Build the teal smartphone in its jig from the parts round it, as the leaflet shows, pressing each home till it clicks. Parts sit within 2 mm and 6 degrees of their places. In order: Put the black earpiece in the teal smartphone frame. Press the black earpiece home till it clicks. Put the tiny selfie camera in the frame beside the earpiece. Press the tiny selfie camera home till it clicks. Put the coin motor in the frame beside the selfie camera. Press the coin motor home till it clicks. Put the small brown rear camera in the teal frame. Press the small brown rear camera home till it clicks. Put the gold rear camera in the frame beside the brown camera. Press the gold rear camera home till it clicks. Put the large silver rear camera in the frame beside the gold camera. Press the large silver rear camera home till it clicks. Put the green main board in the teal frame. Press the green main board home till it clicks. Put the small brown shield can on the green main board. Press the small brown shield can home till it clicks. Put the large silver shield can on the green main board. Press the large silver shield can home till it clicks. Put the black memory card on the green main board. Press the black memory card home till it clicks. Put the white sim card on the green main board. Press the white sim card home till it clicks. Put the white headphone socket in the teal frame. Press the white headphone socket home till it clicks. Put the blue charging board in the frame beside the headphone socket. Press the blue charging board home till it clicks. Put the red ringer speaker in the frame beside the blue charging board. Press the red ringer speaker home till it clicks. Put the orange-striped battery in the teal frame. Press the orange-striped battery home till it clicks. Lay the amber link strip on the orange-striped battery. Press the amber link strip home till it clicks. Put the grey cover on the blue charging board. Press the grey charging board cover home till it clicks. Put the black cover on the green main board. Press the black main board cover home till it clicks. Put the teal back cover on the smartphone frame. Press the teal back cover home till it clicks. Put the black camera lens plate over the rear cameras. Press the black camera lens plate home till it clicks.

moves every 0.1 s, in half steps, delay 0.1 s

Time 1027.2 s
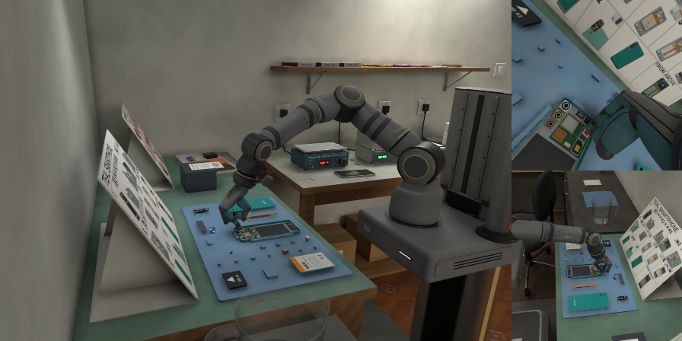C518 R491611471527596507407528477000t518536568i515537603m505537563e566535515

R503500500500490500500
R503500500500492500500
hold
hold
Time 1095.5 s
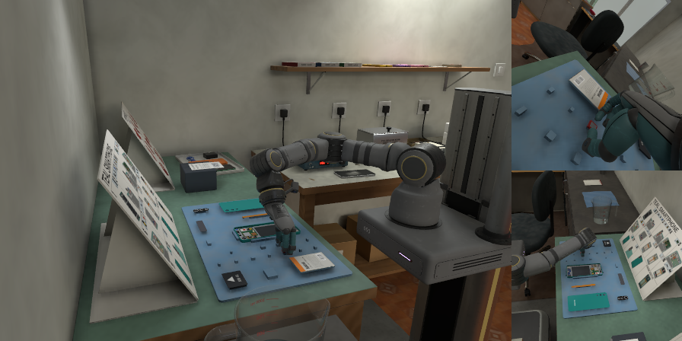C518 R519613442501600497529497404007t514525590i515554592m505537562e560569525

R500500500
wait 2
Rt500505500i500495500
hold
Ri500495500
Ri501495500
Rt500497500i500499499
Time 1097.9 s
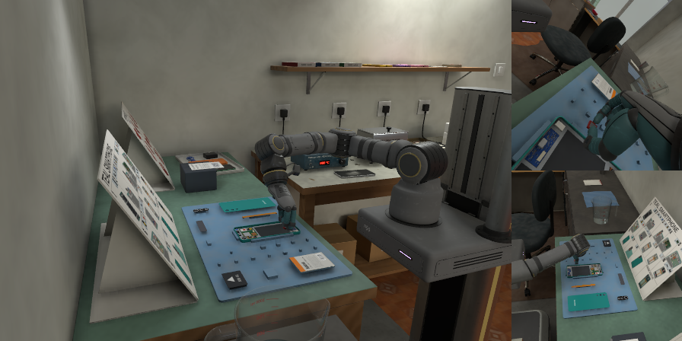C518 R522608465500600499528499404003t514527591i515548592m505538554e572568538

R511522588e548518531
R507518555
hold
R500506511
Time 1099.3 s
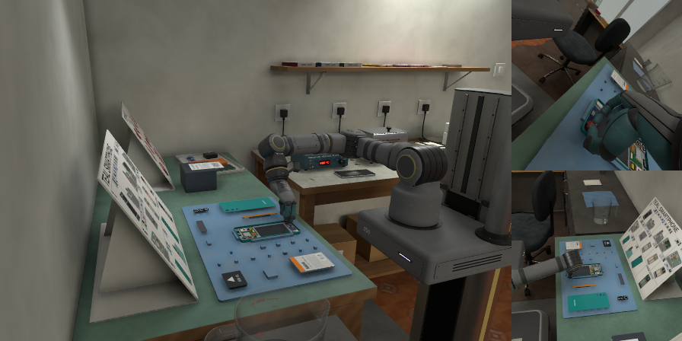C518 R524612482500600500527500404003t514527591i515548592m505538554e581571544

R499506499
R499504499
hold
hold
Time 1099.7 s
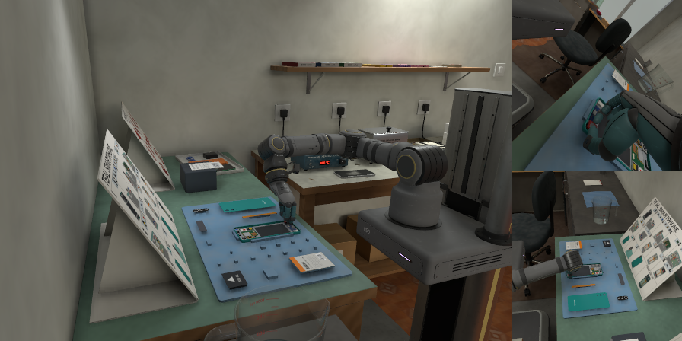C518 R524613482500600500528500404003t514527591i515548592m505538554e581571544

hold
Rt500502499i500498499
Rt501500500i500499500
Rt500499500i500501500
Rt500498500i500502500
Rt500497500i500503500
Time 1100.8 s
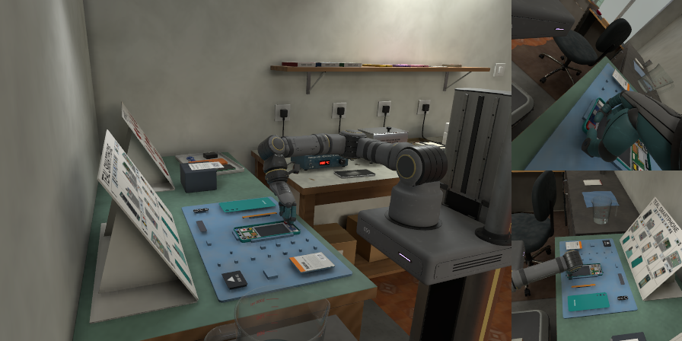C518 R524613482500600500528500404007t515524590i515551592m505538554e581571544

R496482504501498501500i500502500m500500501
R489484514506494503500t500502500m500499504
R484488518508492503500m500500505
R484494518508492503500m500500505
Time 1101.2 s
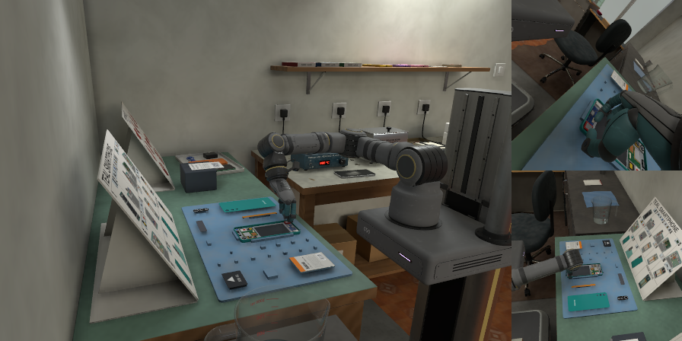C518 R523611483500600501529501404008t515524591i515552592m505538555e581570544

R487496516507494501500m500500504
Rm500499503
Rm500499502
hold
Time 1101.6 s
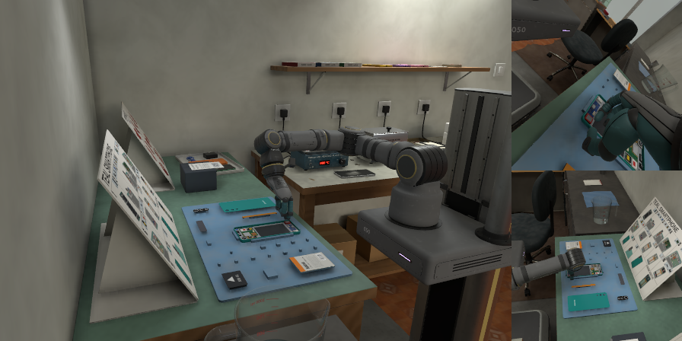C518 R521610486498600505532505405006t515526591i515553592m505537561e579568543

Rm500500501
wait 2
R506504500
R510510501
R511514503
R506514503
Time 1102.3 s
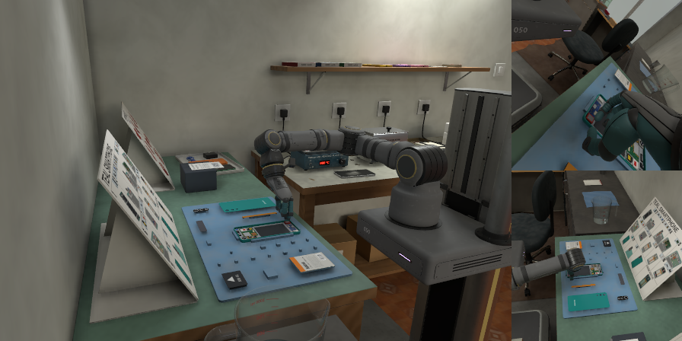C518 R522611486498600506532506406006t515526591i515553592m505536562e580568543

R501516501
R500520500
R500522500
R500524500i499500500
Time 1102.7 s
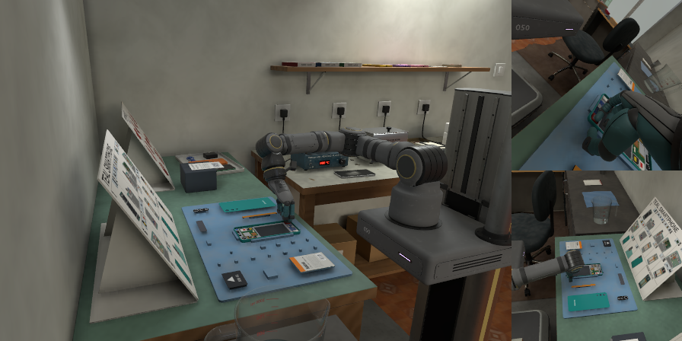C518 R523613486498600505532505406006t515526591i515552592m505536562e581569544

R499526501500500500500i499501501
R497526503
R497524503i499503504
Ri498504506
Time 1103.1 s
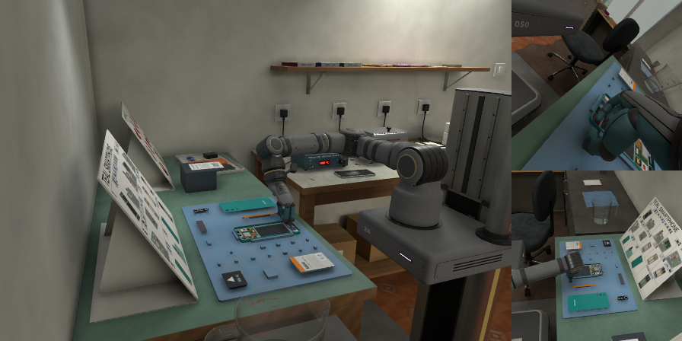C518 R523615485498600504532504405004t515526590i516550587m505536562e581570544

Ri498505507
Ri498506508
Ri498507509
Ri497508510
Ri497509510
Ri497510510
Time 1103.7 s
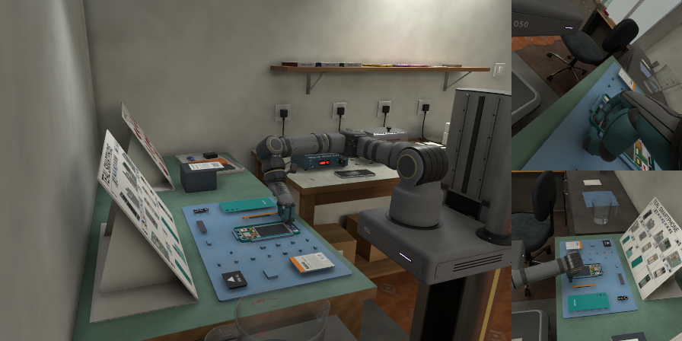C518 R523615485499600504532504405004t515526590i516549588m505536562e581570544

Ri497511510
hold
R497502503i497512509e500504500
R499464501500500500500e500492500
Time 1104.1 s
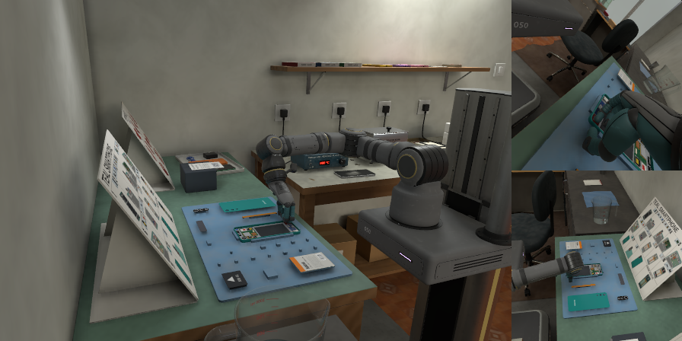C518 R523614485499600503532504405004t515526590i515550590m505536562e581570544

R500444497i497512508
R501450496i498510504
R501470496i501497496
Ri502492494
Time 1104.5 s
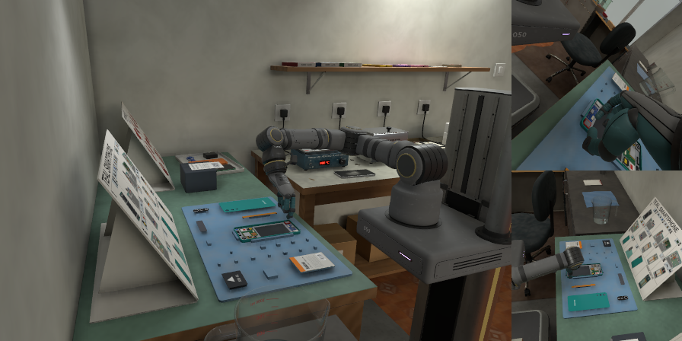C518 R523607485499600503532504405010t515526590i513561598m505536562e581568544

hold
Ri501496497
R500500500
Rt500498503i500503504m500500503
Rt500488511i498514512m499503518
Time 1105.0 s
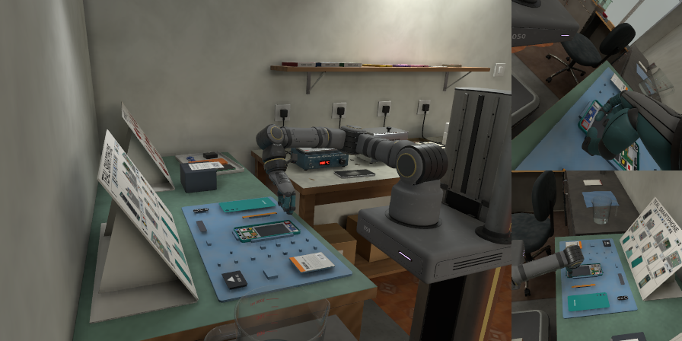C518 R523607485499600503532504405006t515526591i515553592m505536562e581567544

Rt500474514i500526513m498521536
Rt500468510i502531507m498541538
Rt499475503i502521501m499549525
Rt498486499i504510498m500533509
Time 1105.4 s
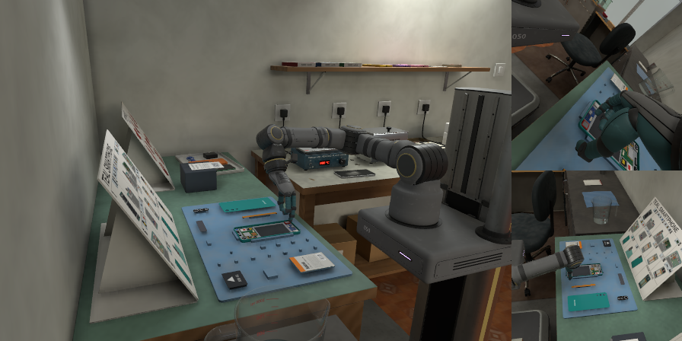C518 R523607485499600503532504405049t515504605i514579606m504552597e581567544

Rt498494498m500519500
hold
R501498496t499502501i500494501m500498500
R504488473t500507501i500493501m500495500
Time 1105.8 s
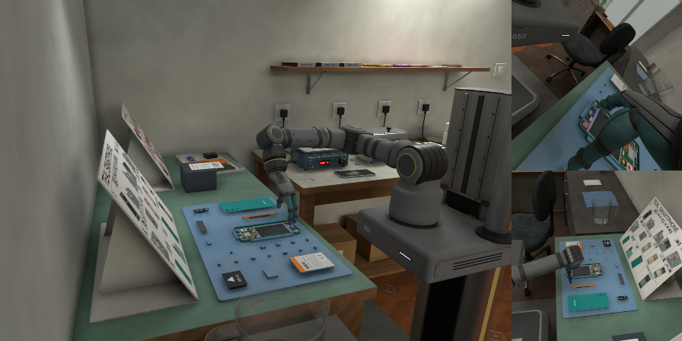C518 R523607485499600503532504405080t513490603i518589604m503588605e581567544

R508478446
R514478407499500499500t500507501i500496501m500499500
R520486378t500516501i500490501m500496500e459488470
R522494359496500499500t499500500i500500501m500498500e445496459
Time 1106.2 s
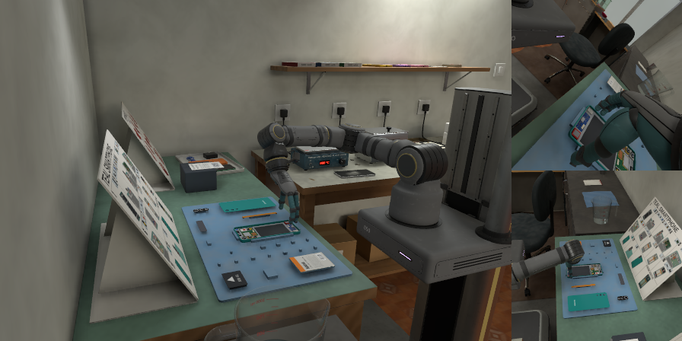C518 R524604479499600504532504405073t513497604i518581605m503583605e579566543

R525498353t500497500i500502500e441498452
R524498351496500499500i500505499
R524500351
R522506359496500499500
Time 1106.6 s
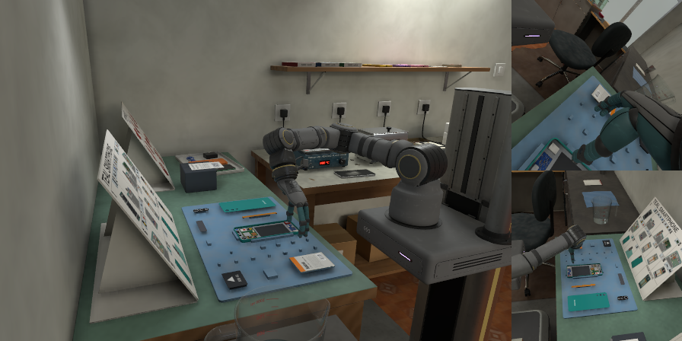C518 R528603456500600502533502405070t512498605i518581606m503581605e570564535

R521512371
R517516398
R513516428e472506460
R507512459497500500500e484512479
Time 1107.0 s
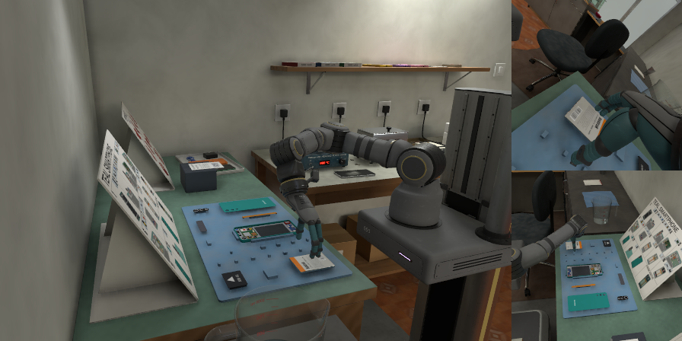C518 R532605435500600501533501406071t513497605i518581605m503581605e560562525

Re493510490
hold
hold
hold
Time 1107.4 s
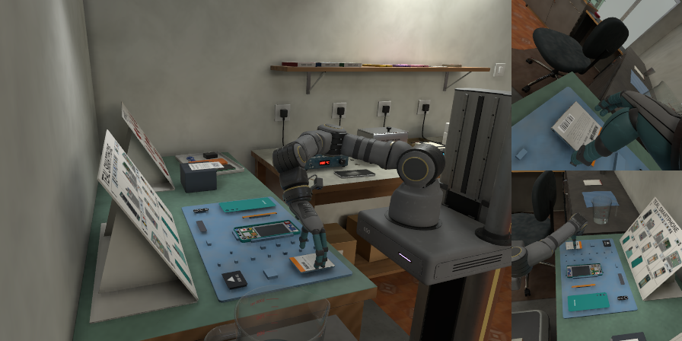C518 R533606429500600500533500406071t513497605i518581605m503581605e558563522

R503508500
R507516501
R507522501
R504522501
R501518501
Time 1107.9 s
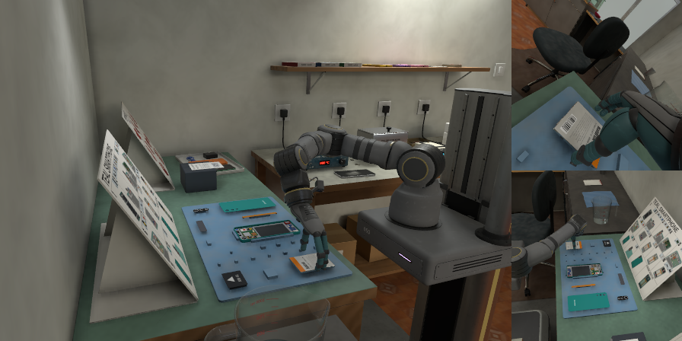C518 R533608429500600500533500406071t513497605i518581605m503581605e559563522

R499512501
hold
hold
hold
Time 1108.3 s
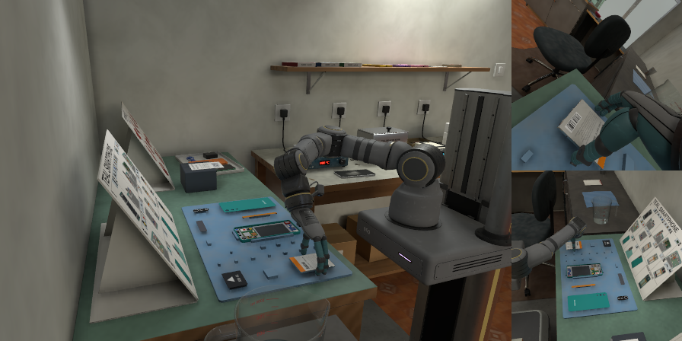C518 R533611430500600500533500406071t513497605i518581605m503581605e559564522

hold
R500500500t500504500i500495500m500495500
hold
Ri500495500m500495500
Rt500503499i500496500m500496500
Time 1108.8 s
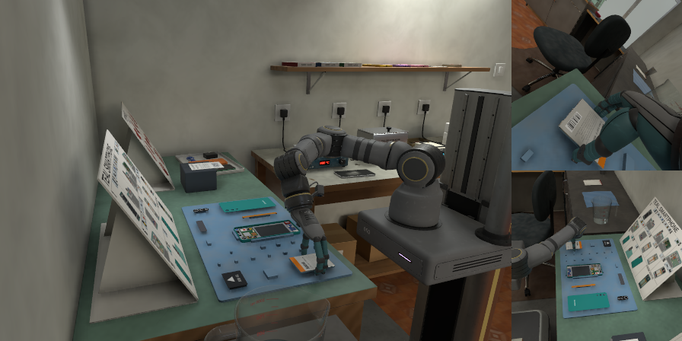C518 R533611430500600500533500406064t513500605i518577605m503577605e559564522

Rt500503500
Rt500504500
Rt501514500i500490500m500495499
Rt502529497i500480499m500490499
Rt502535494i499476497m500488498
R500498500t501529497i499481498m500491499
R500496500499500501500t501524497i499484498
R500492500t501517499i500488499m500494500
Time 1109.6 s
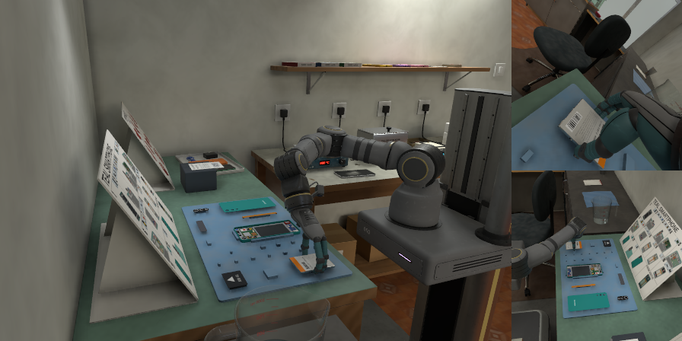C518 R533611430500600500533500406056t513504605i517573605m503573605e559564522

R500490500t501514500i500490500m500495500
R500488500t500510500i500493500m500496500
R500486500t500508500i500495500m500497500
R499484501t500510500i500494500
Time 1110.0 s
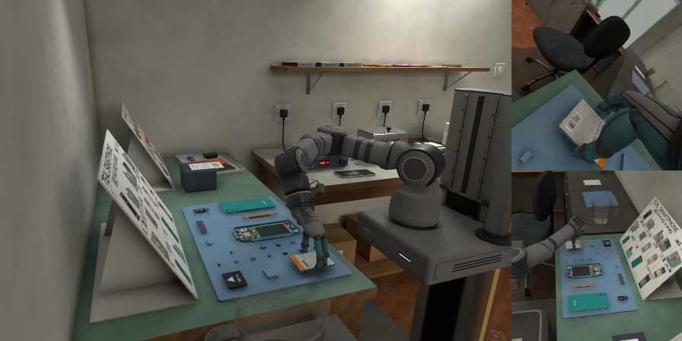C518 R533610429500600500533500406057t513503605i518573605m503573605e559564522

R499486501t500514500i500491500m500495500
R500490500
R500494500
Rt501513500
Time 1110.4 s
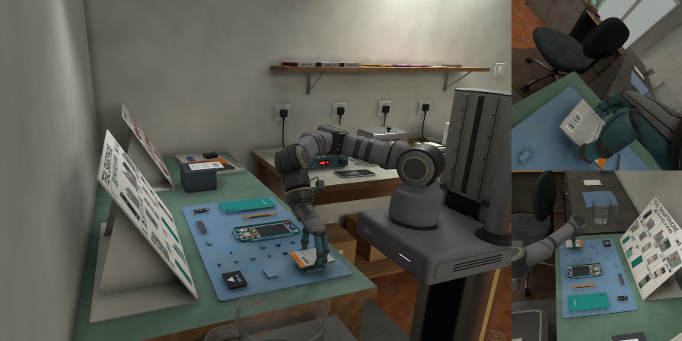C518 R533608430500600500533500406057t512503605i518573605m503573606e559563522

hold
hold
R492492520
R482486541
R468484572e523508534
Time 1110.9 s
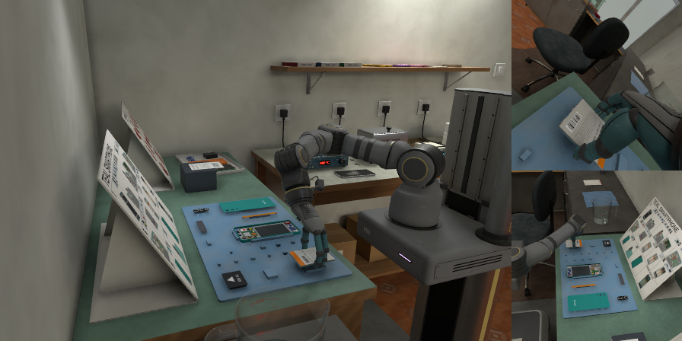C518 R533607431500600500533500405057t513503605i518573605m503573606e559563523

R458486593e528512540
R451492606e533516544
R448496612e533516541
R448498615501500501500e530514535
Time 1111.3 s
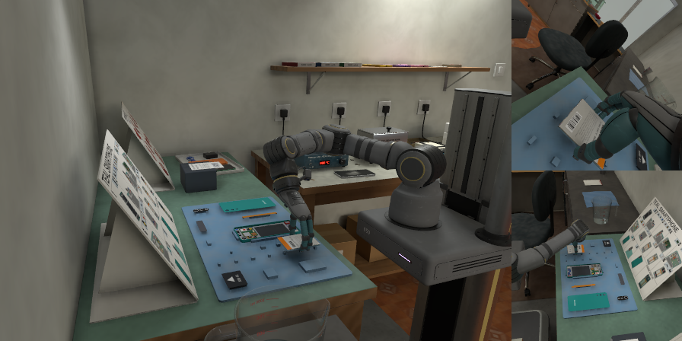C518 R526605445500600499533499405057t513503605i518573605m503573606e563564529

R449500613
R453506606
R456512595
R465516575500500500500
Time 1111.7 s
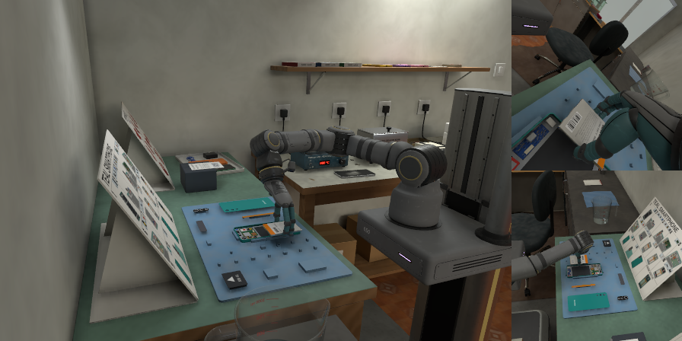C518 R518605463499600499533500405057t513503605i518573605m503573606e568566534

R473516555
R484512533
hold
hold
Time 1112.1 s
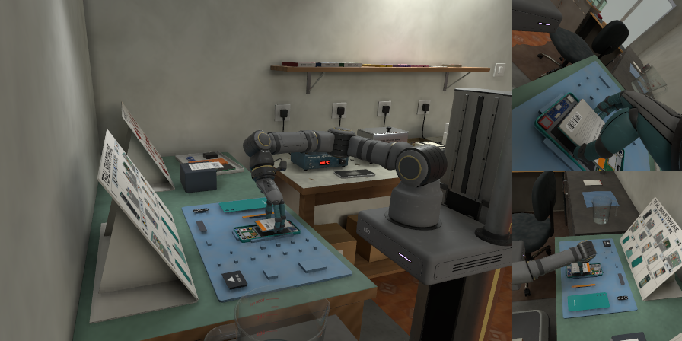C518 R514608472499600499533499406057t513503605i518573605m503573606e570568536

hold
hold
R503500500497500511500
R504502501494500520500e525514523
R504504501490500527500
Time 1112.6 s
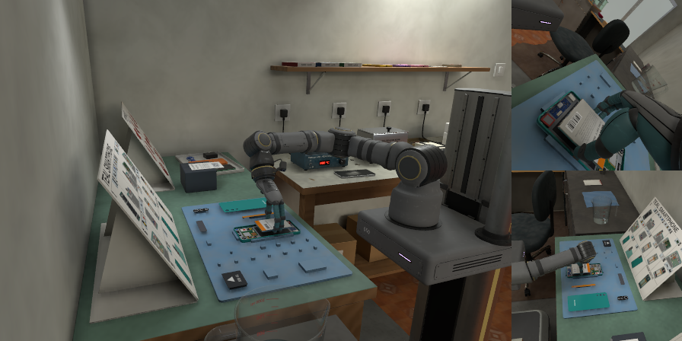C518 R514608472497600499533500406057t513503605i518573605m503573606e570568536

R504506501489500528500
R504504501489500525500
R504502501492498520500
R501500501494498514500
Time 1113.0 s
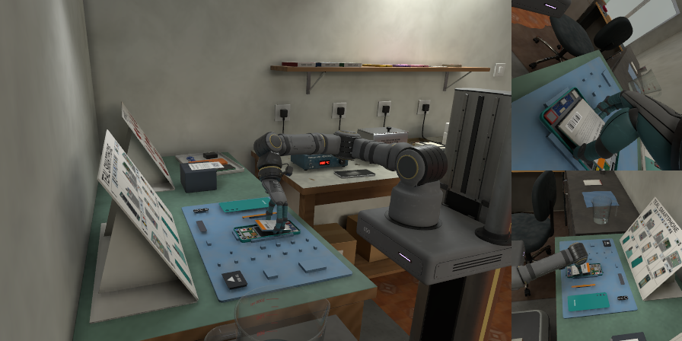C518 R514609472482598493533499406057t513503605i518573605m503573606e576571541

hold
hold
hold
R500500500t500509500i500494500m501497499
Rt500503500i500498500m500499500
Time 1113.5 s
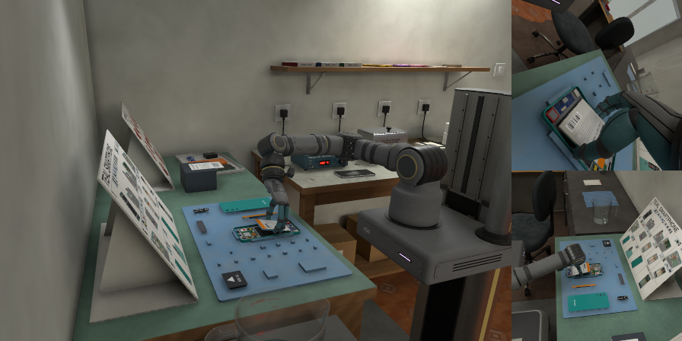C518 R514609472477597491534499406057t513503605i518573605m503573606e578572543

Rt500499500i500501500m500501500
Rt500499500
Rt500498500i500502500m500502500
Rt500498500i500503500m500503500
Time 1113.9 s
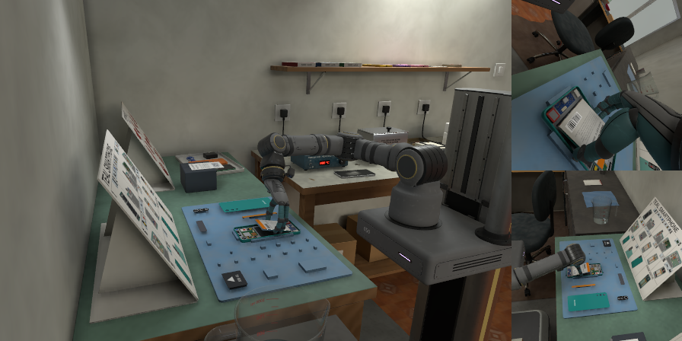C518 R514609472477597491534499406060t513501604i518574605m503574606e578572543

Rt500498500i500503500m500503500
Rt500499500i500504500m500504500
hold
R500494500t500501500
R499488499503500497500
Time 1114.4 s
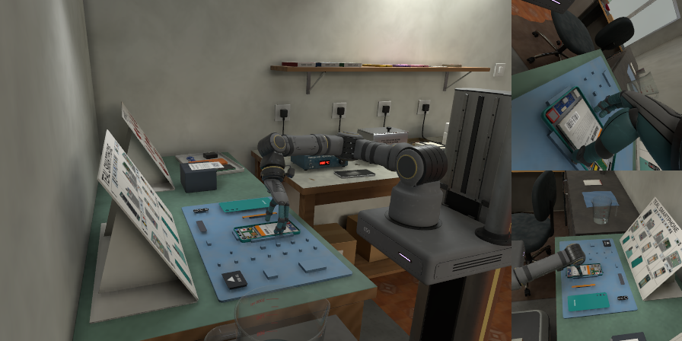C518 R514609472477597491534499406067t513499604i518578606m503579606e578572543

R496486499506500483500
R493488499511502466500
R493492499513502462500
R493494499513502465500
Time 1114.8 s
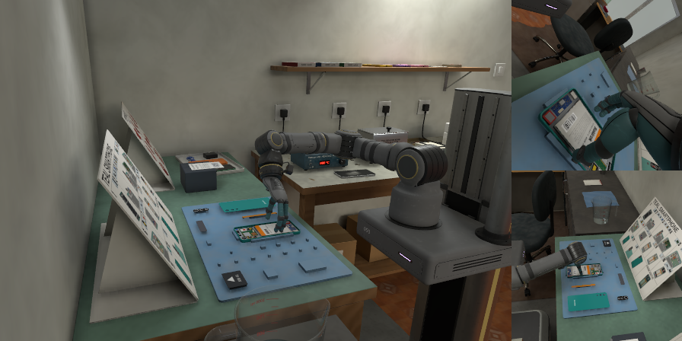C518 R514607472484599493533499406067t513500604i518579606m503579606e575570541

R496496499508500477500
R497498500504500487500
hold
hold
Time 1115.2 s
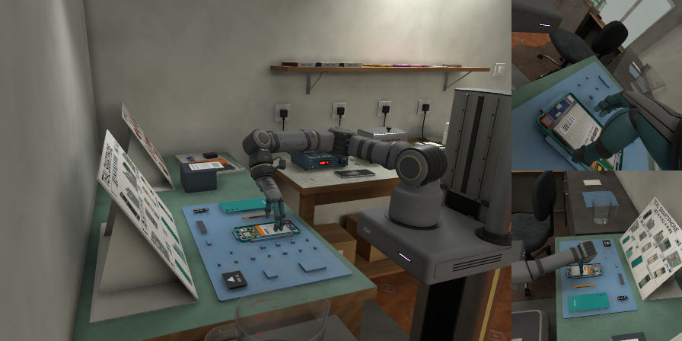C518 R514607472500600499533499405067t513500604i518579606m503579606e570567536

hold
R500506497500502500500t500503500i500498500m500498500
R500510497499504501500t500509500i500492500m500492500
R501512499t500512500i500489500m500488500
R500508500t500511500i500489500m500489500e504510504
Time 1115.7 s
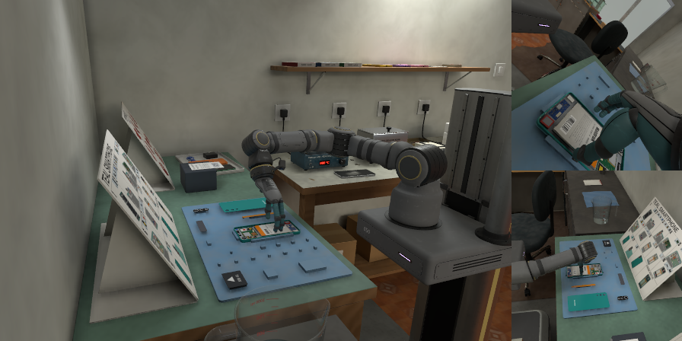C518 R514608472501600499532499405061t513502604i518576606m503577606e570567536

Rt500511499i500494499m500497499e501508501
R500502500t500501500i500499500m500498500
R500502500t500505499i500495499m500496499
R500502500t501518496i499485497m500490498
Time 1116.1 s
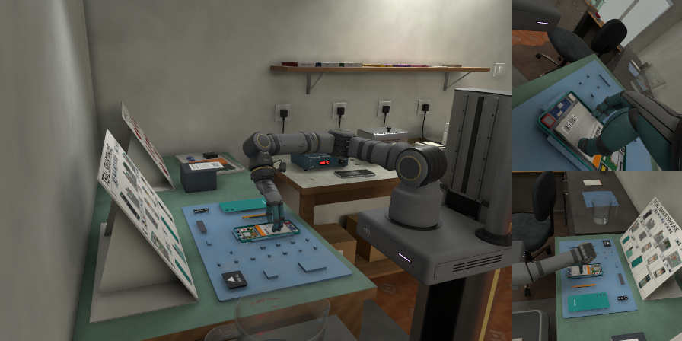C518 R514609472500600498531498405040t513514604i518566605m503568605e570569536

R500504500t500504500i500497500m500498500
R500504500t500495501i500504501m500502501
R500508500
R500508500
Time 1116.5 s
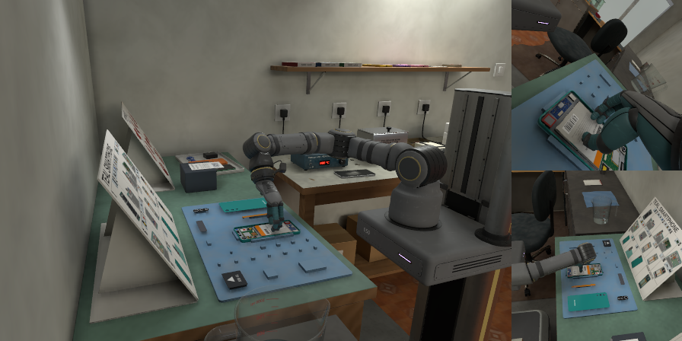C518 R514609472500600498531499405029t513521604i517561605m503563605e570569536

hold
hold
R497506500501498499500t500497500m500501500
hold
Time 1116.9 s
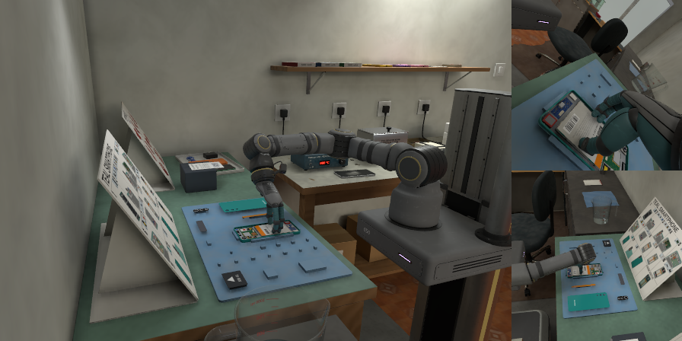C518 R514610472500600499531499405037t513515604i518565605m503565605e570569536

hold
R500504500499498499500t500496501
hold
Ri500501500
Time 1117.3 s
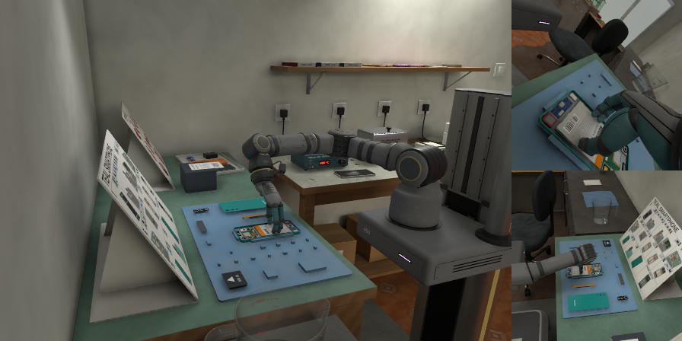C518 R514610472501600499532499405038t513514604i518565605m503565605e570569536

R499506501t500496500
R499506501500500500500
Rt500496500
R499504501m500501500
Rt500495500
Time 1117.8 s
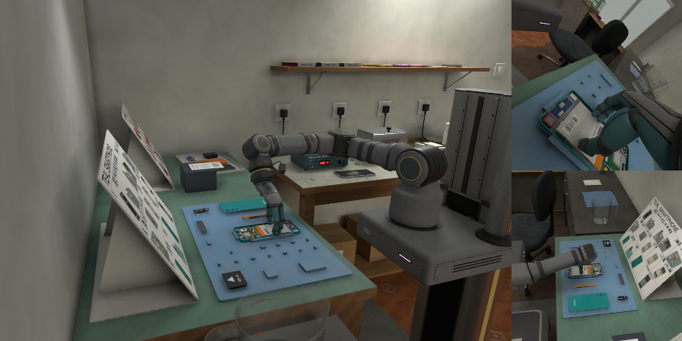C518 R514610472501600499532499405039t513514604i518566605m503566605e570569536

R499504501500498500500
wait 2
R499504501500498500500
hold
Rt499496501
hold
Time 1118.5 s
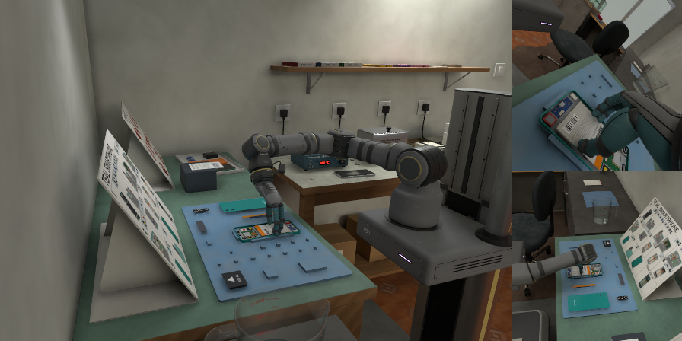C518 R514610472500600499533499406041t513512604i518566605m503566605e569569536

Rt499497501m501500500
R499508501i500499500
R499512501
R499518501m499500500
R499522501
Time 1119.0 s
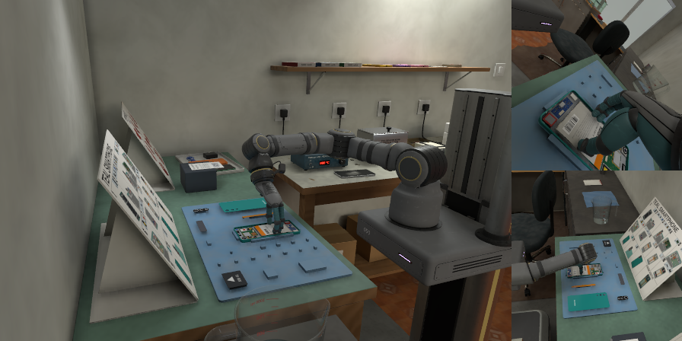C518 R514610472500600499533499406041t513512605i518566605m504566605e569569536

R499524501m499500500
R499526501t500497500
Ri500501500
R496526501
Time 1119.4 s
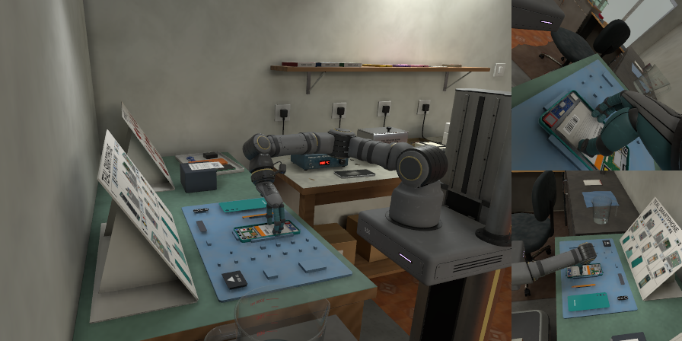C518 R514610472500600500533500406040t512512605i517565605m503566605e569569536

R497502500500500500500
Ri500502500m501500500
hold
R497502500t500497500
Rt500497500
